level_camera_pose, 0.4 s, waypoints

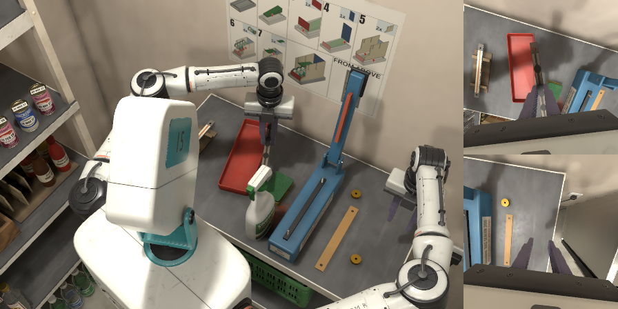R 394 1120 627, 0 100 0, 84 0 -55, 40. L 64 1100 891, 0 100 -1, 99 0 -16, 17. Camera 1253, -3 79 61, 100 4 0
R599780407500600500584500445040 L516775473500600499599500484017

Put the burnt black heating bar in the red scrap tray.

L500796484500600500596500470000
